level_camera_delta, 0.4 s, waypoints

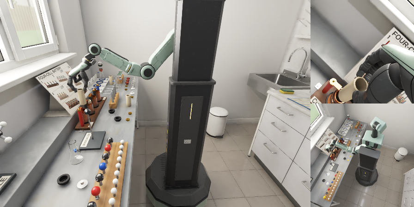R -467 367 963, 1 100 -1, -96 1 -27, 32, tips 20 32 148, 31 82 150, 8 83 149, -13 51 68. Base. Camera 627, 0 44 90, 100 -1 0

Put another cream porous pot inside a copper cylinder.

R492506503502503501485t502518495i499490498m500490497r500500500 B500500500
